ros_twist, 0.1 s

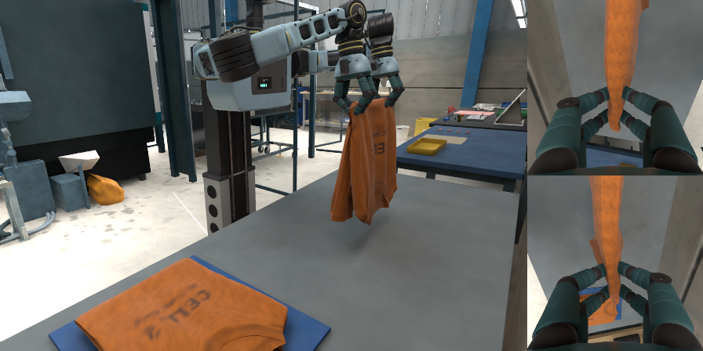R 481 -105 396, 17 0 -99, 99 0 17, 2, tips 17 -11 129, 19 7 128, -19 9 129, -19 -8 129. L 481 110 395, 17 0 -99, -99 0 -17, 2, tips 19 10 128, 19 -8 127, -19 -10 128, -19 9 128. Base. Camera 815 -876 486, -61 73 -31, 77 64 -2

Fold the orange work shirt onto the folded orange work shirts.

right_twist: {linear: {x: 0.000, y: 0.000, z: 0.000}, angular: {x: 0.00, y: 0.00, z: 0.00}}
right_gripper: {position: 0.000}
right_thumb: {thumb_x: 0.000, thumb_y: 0.000, thumb_z: 0.000}
right_index: {index_x: 0.000, index_y: 0.000, index_z: 0.000}
right_middle: {middle_x: 0.000, middle_y: 0.000, middle_z: 0.000}
right_ring: {ring_x: 0.000, ring_y: 0.000, ring_z: 0.000}
left_twist: {linear: {x: 0.000, y: 0.000, z: 0.000}, angular: {x: 0.00, y: 0.00, z: 0.00}}
left_gripper: {position: 0.000}
left_thumb: {thumb_x: 0.000, thumb_y: 0.000, thumb_z: 0.000}
left_index: {index_x: 0.000, index_y: 0.000, index_z: 0.000}
left_middle: {middle_x: 0.000, middle_y: 0.000, middle_z: 0.000}
left_ring: {ring_x: 0.000, ring_y: 0.000, ring_z: 0.000}
cmd_vel: {linear: {x: -0.036, y: -0.263}, angular: {z: 0.00}}
